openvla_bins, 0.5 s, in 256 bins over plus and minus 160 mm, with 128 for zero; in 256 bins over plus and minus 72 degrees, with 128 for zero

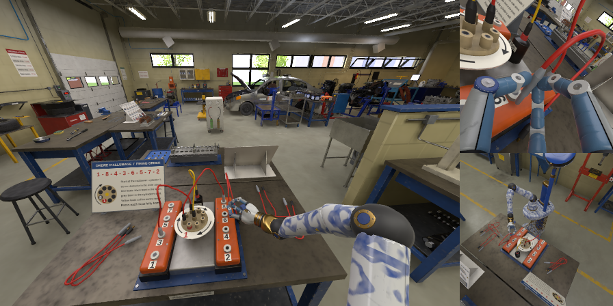R 6 258 756, -75 -15 64, 64 -37 67, 5, tips 0 -15 145, 4 7 141, -6 6 141. Base. Camera 751, 0 -89 -46

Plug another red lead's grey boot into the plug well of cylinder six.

108 132 144 128 128 128 12 128 128 128 128 128 128 128 128 128 128 128 128
